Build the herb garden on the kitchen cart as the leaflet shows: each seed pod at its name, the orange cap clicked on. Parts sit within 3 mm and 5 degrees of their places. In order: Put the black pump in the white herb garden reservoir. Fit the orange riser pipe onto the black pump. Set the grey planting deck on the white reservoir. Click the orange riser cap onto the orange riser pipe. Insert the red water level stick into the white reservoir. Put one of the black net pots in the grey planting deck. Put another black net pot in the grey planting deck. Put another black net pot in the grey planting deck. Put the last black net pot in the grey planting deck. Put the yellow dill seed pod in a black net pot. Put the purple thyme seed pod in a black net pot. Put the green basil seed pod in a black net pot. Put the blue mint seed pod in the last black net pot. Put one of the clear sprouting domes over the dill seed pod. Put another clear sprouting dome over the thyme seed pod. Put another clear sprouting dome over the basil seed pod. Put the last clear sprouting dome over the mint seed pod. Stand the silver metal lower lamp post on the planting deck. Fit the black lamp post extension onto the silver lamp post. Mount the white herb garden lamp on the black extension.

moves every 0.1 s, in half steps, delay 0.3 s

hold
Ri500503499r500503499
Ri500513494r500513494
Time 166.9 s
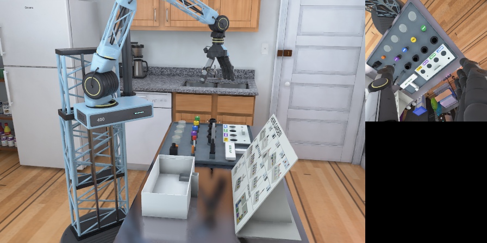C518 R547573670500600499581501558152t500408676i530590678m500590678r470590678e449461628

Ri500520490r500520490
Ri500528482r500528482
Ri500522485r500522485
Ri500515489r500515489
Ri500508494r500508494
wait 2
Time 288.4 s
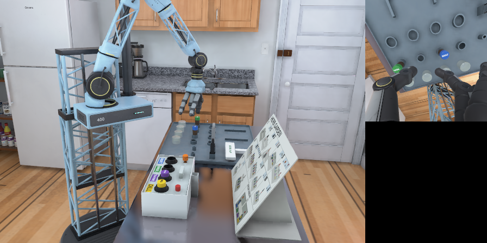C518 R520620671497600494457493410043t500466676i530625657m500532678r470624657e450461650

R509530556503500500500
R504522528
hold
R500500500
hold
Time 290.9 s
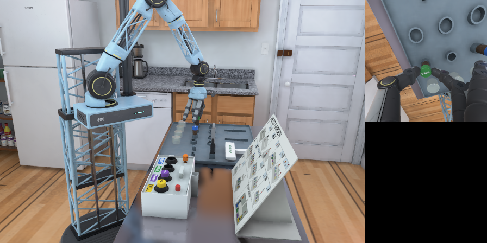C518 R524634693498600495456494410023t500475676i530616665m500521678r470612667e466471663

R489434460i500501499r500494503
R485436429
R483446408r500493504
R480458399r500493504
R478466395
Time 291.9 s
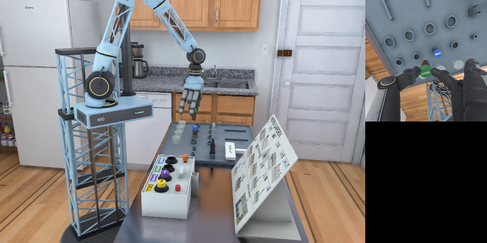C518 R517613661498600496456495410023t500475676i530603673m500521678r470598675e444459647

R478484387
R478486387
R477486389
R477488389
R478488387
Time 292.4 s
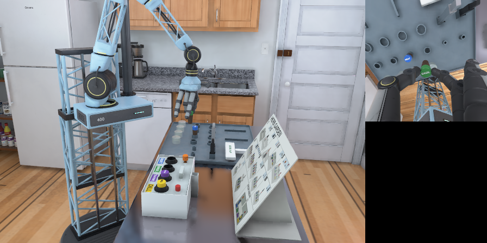C518 R512608632498600496456495410023t500475676i530603673m500521678r470598675e434455639

R479490386
R478492387
R478494387
R479494386
R479494386
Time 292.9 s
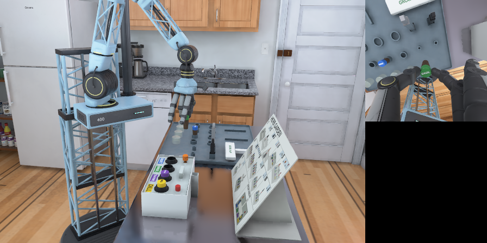C518 R505605603497600496456495410023t500475676i530603673m500521678r470598675e429454633

R479494386
R478496387
R478498387497500500500
R479500386
R479502386
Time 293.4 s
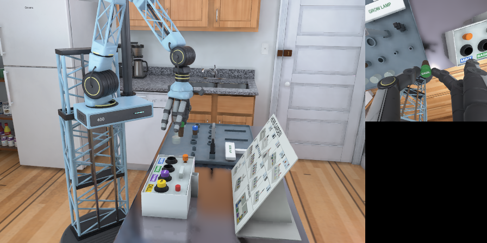C518 R500604574497600496456496410023t500475676i530603673m500521678r470598675e431455625

R478502385
R478504387
R478508387
R480514389497500500500
R481520400
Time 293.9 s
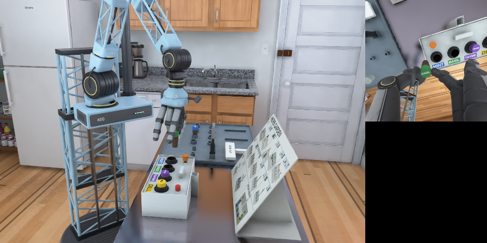C518 R494604544497600496456495410023t500475676i530603673m500521678r470598675e436459614

R486526428
R490524456
R497514480
hold
hold
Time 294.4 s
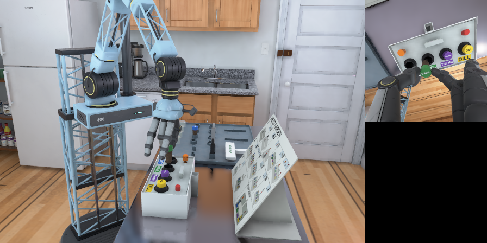C518 R489609520497600496456495410023t500475676i530603673m500521678r470598675e443465599

R499504502501502498500
R500512500504502498500
R498530499504500498500
R500548500
R500558500
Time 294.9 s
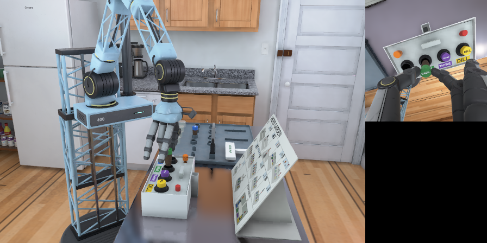C518 R489611519498600496455495411023t500475676i530603673m500521678r470598675e444466597

R500554500t500509497i500504498m500486495
R500536500t500503499i500501499m500495499
R500516500t500499500i500501500m500501500
R500504500i500499501
Rt500499500i500496503
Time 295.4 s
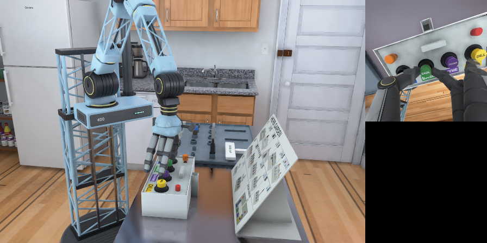C518 R489623519498600498456497410023t500475676i530604673m500521678r470598675e448471591

Rt500499500m500500499
Rt500497500i500502499m500503500r500503498
Rt500493500i500510494m500507500r500511494
Ri500512492r500516490
Rt500497500i500516489m500504500r500516490
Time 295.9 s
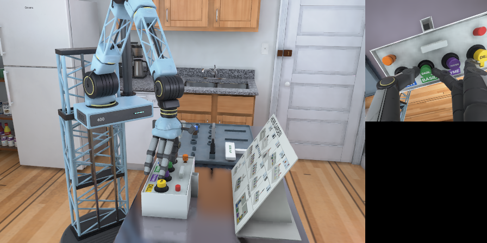C518 R489624519498600497456497410027t500473676i530600675m500523678r470598675e449472590

R500498500i500510493r500514490
R500480500t500501500i500511491r500512491
R502460501t500499500i500508493m500501500r500508493
R504450515t500498500i500505496m500503500
R508456536r500503497
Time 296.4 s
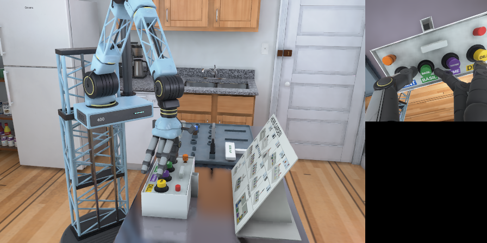C518 R489624519498600497456497410039t500467676i530618663m500530678r470618663e449472590

R514466565500502500500i500505496r500505496
R520476591
R524486606499502502500r500503497
R524492609
R524496609502502501500i500502498
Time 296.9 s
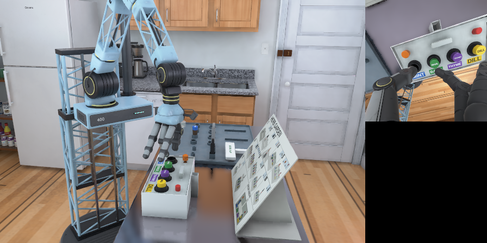C518 R491613528499600497455497411043t500466676i530624658m500532678r470623659e444466599

R524496609502502501500
R526500610
R526502610500502500500
R524504609
R524504609502502501500i500503497
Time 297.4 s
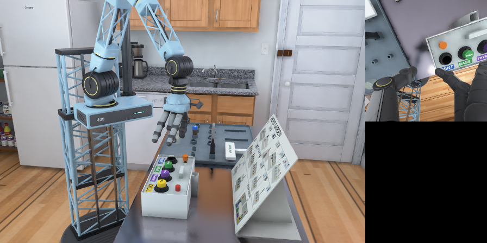C518 R498611556498600496453495412044t500466676i530623659m500532678r470625657e441460614

R524506609502502501500
R524508609
R524508609501502498500
R524510609
R524512609502502501500
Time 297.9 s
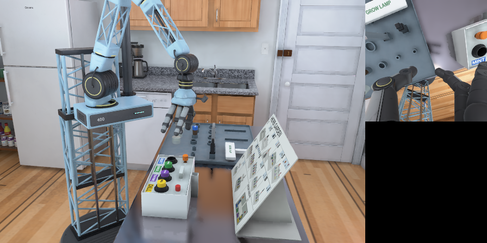C518 R505613585497600495452494413044t500466676i530622659m500532678r470625657e439457625

R523512611502502501500
R521514610
R521516610500502500500
R523518608
R524520609503502500500
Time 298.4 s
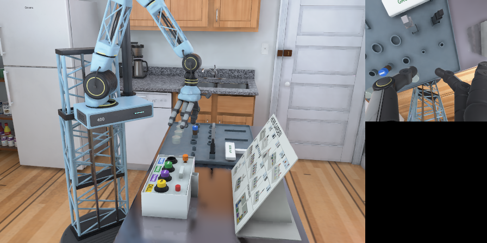C518 R511615613497600495450494414044t500466676i530622659m500532678r470625657e440457634

R522526605503502500500
R521532600
R518534580
R510534554
R504524525
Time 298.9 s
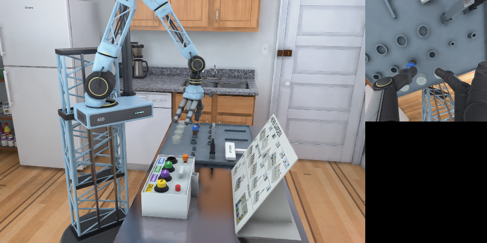C518 R517621641496600494448493415044t500466676i530622659m500532678r470625657e447460643

R501510508501502498500
hold
hold
hold
hold
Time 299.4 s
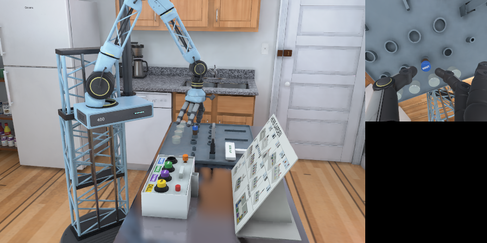C518 R519627651497600495448494415044t500466676i530622659m500532678r470625657e455463648

R500510500t500503500i500502498m500497500
R500518497t500504499m500495499r500499501
R501524498t500502500m500498500r500501500
R501524498t500503499m500496499r500500501
R498520499t500500501i500504496m500501500
R498514499t500501500i500503497m500499500
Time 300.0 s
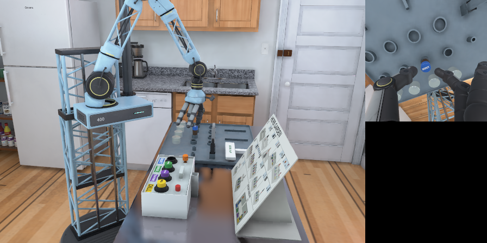C518 R519629651497600495448494415040t500467676i530622660m500530678r470625657e456464648

R500508500t500504500m500496500r500501499
Rt500505500m500492500
R500502500t500505500m500496500
Rt500505500i500504496m500496500
Rt500505500m500496500
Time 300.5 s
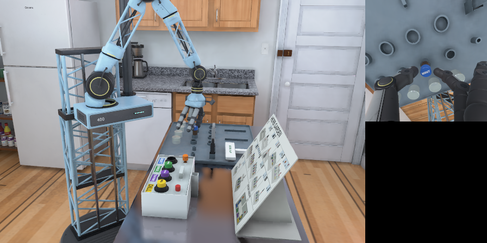C518 R519634651497600495448494415036t500469676i530621661m500528678r470624657e460466649

Rt500501500m500498500
Rt500505498i500502498m500491497r500496504
Rt500509496i500498501m500484494r500493506
Rt500511496i500495504m500482493
Ri500494505r500492506
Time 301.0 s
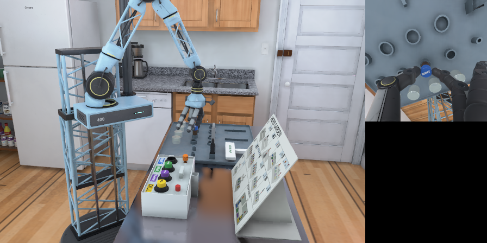C518 R519634651497600495448494415026t500474676i530620661m500523678r470625657e460466649

R498488499t500511497i500495503r500492506
R497466500i500497502m500483494r500492506
R493448485i500497502r500492505
R489444457i500494504r500492505
R484448427i500495503r500492505
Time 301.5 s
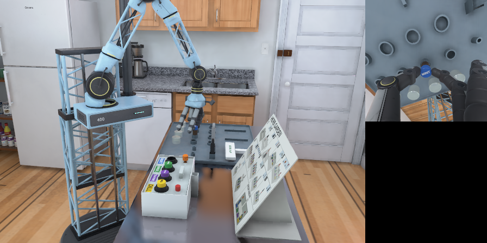C518 R519633651497600495448494415023t500475675i530611668m500522677r470615665e460466649

R478454407i500497502r500492505
R475460398i500499501r500493504
R475466392i500498501
R474472390i500500499
R474474390499500502500i500502498r500498501
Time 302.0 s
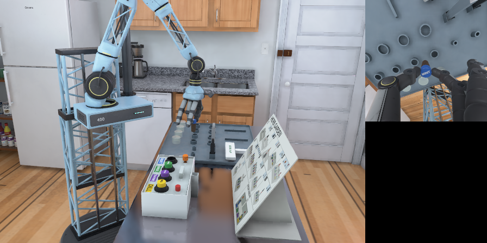C518 R516620638497600495448494415023t500475676i530605672m500522677r470603673e447459642

R473476391i500499500
R474476390i500494503
R474478390
R473480388
R474484390i500496502r500499500
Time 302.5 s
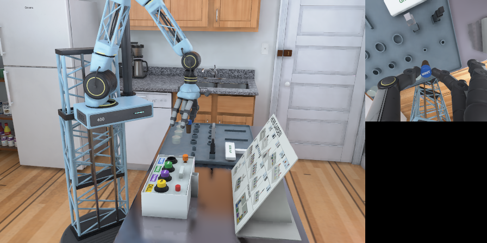C518 R509612610497600496448495415023t500475676i530605671m500522677r470598675e437456634

R475484388
R474486387
R474488387i500498501r500498501
R474492387
R474494387497500500500
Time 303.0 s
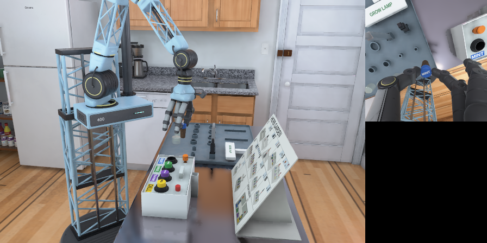C518 R502608581497600496448495415023t500475676i530597675m500522677r470597676e435456626

R474498387
R474504390
R478514405
R483524431
R491524461
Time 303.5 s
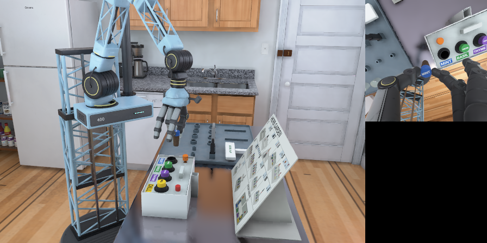C518 R495605552496600496448494415023t500475676i530596676m500522677r470595677e438459617

R496512485
hold
R499498502
hold
R500502500
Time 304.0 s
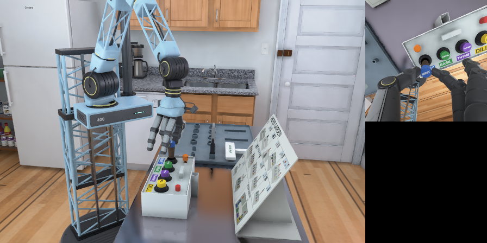C518 R491610536496600496448494415023t500475676i530596676m500522677r470595677e443462608

R500506500501500498500
R500520500
R498540499
R500556500
R499560502
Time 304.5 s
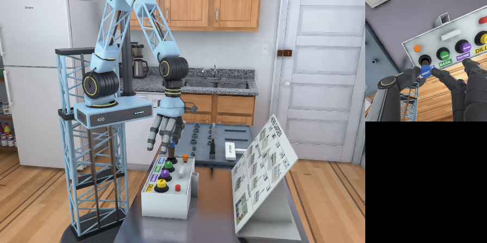C518 R491610536497600495448494415023t500475676i530596676m500522677r470595677e443462608

R499546502t500505498m500491497
R500526500t500501500m500499500
Rt500499500m500501500
R500502500
Rt500499500m500501500
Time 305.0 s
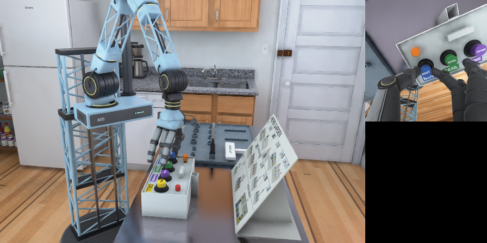C518 R491623536497600496448495415023t500475676i530596676m500522677r470595677e449467602

Rt500499500
Rt500495500i500502499m500504500r500502499
Rt500493500i500515492m500506500r500516491
Rt500495500i500517490m500505500r500522487
Ri500516490r500522486
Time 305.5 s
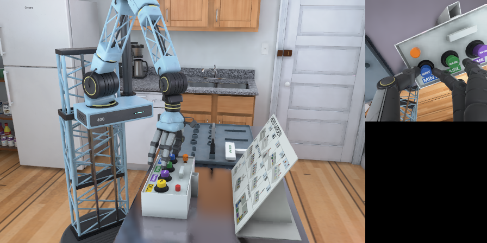C518 R491624536497600496448495415028t500473676i530596676m500524678r470595677e450467601

R500490500i500514490r500515489
R500470500i500513490r500509492
R500452507t500497500m500503500r500506495
R501452526500502500500t500494500i500505495m500506500
R502462551t500491500m500509500
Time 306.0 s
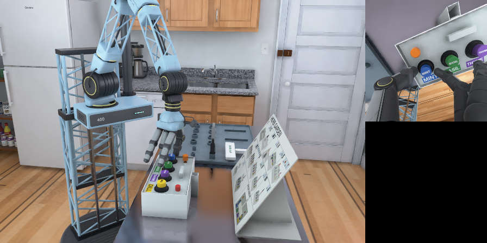C518 R491623536497600496448495415038t500468676i530617664m500530678r470620661e449467602

R503478581
R501490600502502501500m500505500
R501500610i500501499
R501506610502502501500
R501510610502502501500t500499500
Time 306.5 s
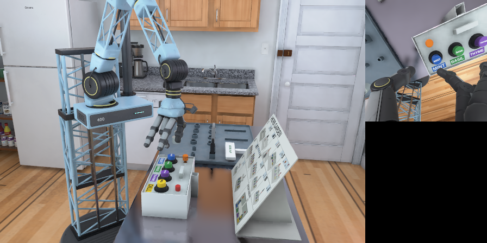C518 R492613549497600495447495416055t500460676i530624657m500538678r470625657e442461611

R501512610503504500500
R504516610
R503518608
R503520608502502501500
R503522608
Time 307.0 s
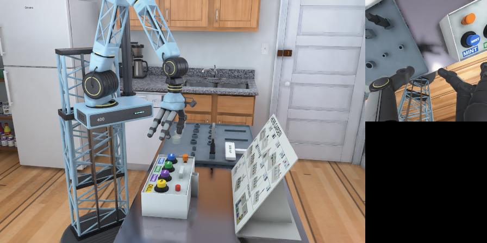C518 R493615577497600496444495417057t500459676i530624657m500539678r470624657e436457624

R503526608503502500500
R502530606501504498500
R501532604
R502536603503502500500
R501540600503502500500
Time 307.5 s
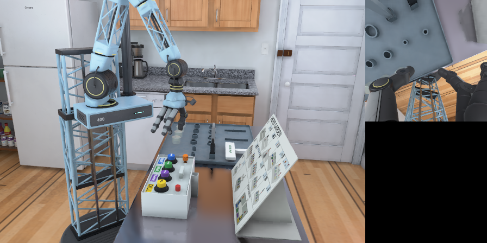C518 R494621605497600496443495418058t500459676i530625656m500539678r470624657e435456632

R502544586503502500500
R500544562
R500536534
R501520513
hold
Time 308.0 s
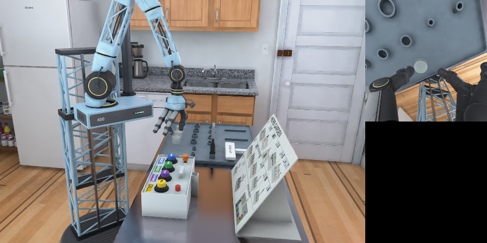C518 R494632630497600496441495420058t500459676i530625656m500539678r470624657e444458640

hold
hold
hold
R500508500t500502500m500498500
R498518499t500504499i500499501m500495499
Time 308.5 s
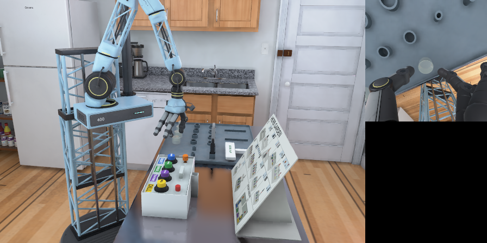C518 R494635633497600497441496419058t500459676i530625656m500539678r470624657e449460641

R498526499t500501500i500500501m500499500
R500526500t500503500m500497500
R500520500t500500501m500500501
R500512500t500501500m500499500
R498508499t500504500m500496500
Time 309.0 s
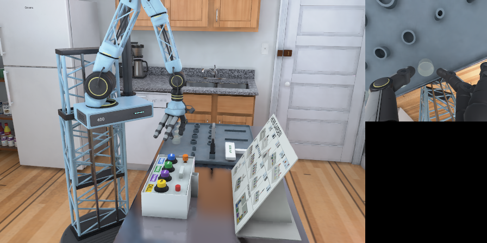C518 R494639633497600497441496419053t500461676i530625657m500537678r470624657e453462641

Rt500505500m500495500
R500502500t500505500m500495500
Rt500505500m500495500
Rt500505500m500495500
Rt500501500m500499500
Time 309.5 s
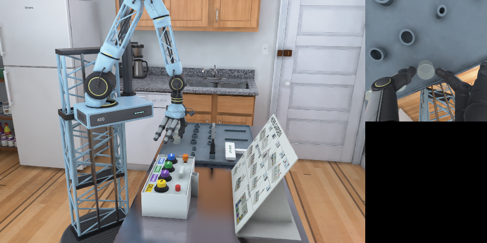C518 R494642633497600497441496419045t500464676i530624657m500533678r470624657e457464641

Rt500504499i500499501m500493498r500499501
Rt500509497i500495504m500486495r500495504
R500496497t500512496i500492507m500481494r500491507
R499474492i500492506m500483495r500492507
R497450478t500512497i500492506m500482495r500492506
R496438448i500492506r500492506
R495438419i500492505r500492505
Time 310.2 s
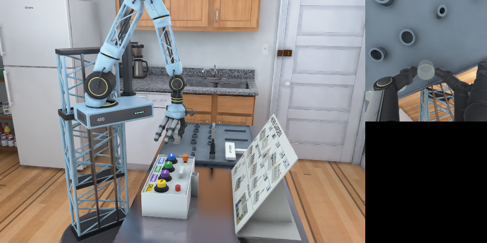C518 R494642633497600497441496419039t500468676i530620661m500530677r470619661e457464641

R494446399i500492505r500492505
R493454394i500492505r500492505
R494462389i500492505r500492504
R495466388
R494470386
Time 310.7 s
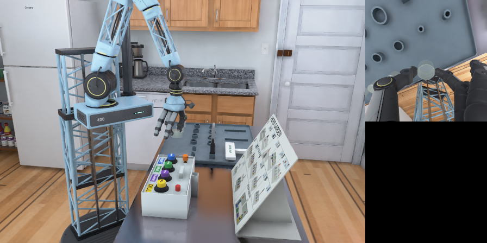C518 R493628617497600497441496419039t500468676i530608670m500530677r470608670e440457635

R492474385r500495502
R492476385
R493478384
R492480385
R493482384
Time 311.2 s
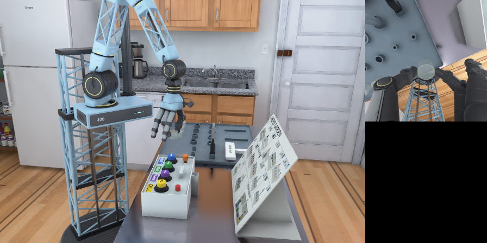C518 R491619588497600498441497419039t500468676i530600675m500530677r470599674e435456627

R493484384
R493484384
R493486384
R493486384
R493488384
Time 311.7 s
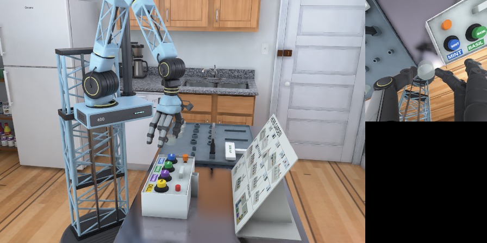C518 R489614558497600498441497419039t500468676i530600675m500530677r470596676e438459617

R494490382e516524440
R494492382e516528437
R494496382e517530436
R493498384
R493500384
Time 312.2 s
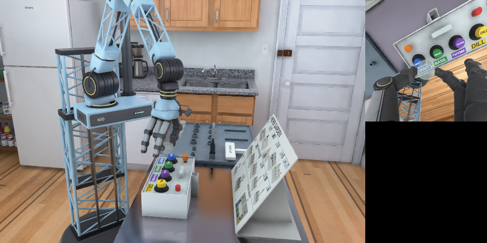C518 R487610528497600498441497419039t500468676i530600675m500530677r470596676e443464602

R493506384
R494512389
R495522415
R497526443
R500518473
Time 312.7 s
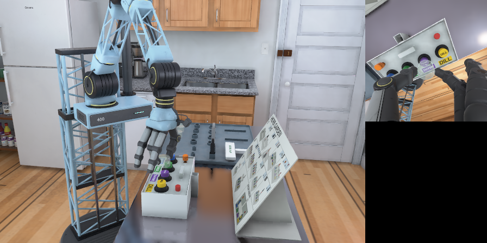C518 R485610497497600498441497419039t500468676i530600675m500530677r470596676e448474584

hold
hold
hold
R499504502
R499512502
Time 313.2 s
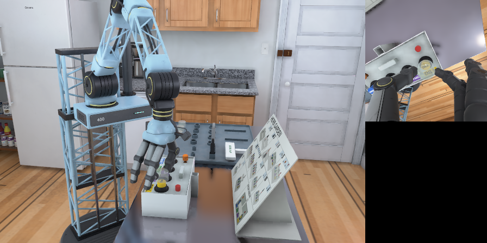C518 R485615484497600498441497419039t500468676i530600675m500530677r470596676e450481575

R499530502
R500544500t500509498m500486497
R500536500t500503499m500495499
R498518499t500499500m500501500
hold
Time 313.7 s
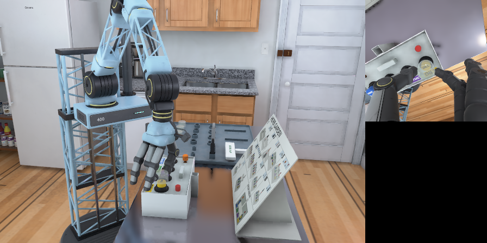C518 R485617484497600498441496419039t500468676i530600675m500530677r470596676e451482574

Rt500499500
R500500500t500499500m500500499
Rt500497500m500502500
Rt500494500i500508495m500505500r500510495
Ri500514491r500519489
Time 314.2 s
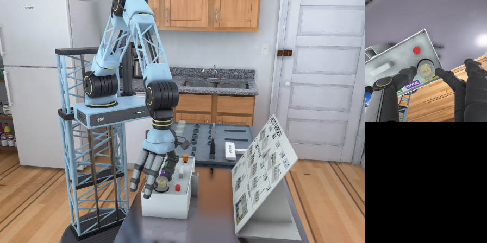C518 R485623484497600498441496419043t500466676i530600675m500532678r470596676e452484572

Ri500515490r500520488
R500498500t500499500i500515490r500518488
R500482500i500512490r500512491
R502460501t500499500i500509493m500502500r500508494
R501452516t500497500i500506495m500503500
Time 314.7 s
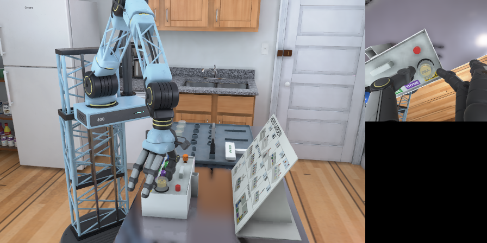C518 R485623484497600498441496419052t500461676i530611668m500536678r470611667e452484572

R504460535500502500500r500502498
R506472564t500498500r500501499
R507482592
R507490609
R507496612500502500500
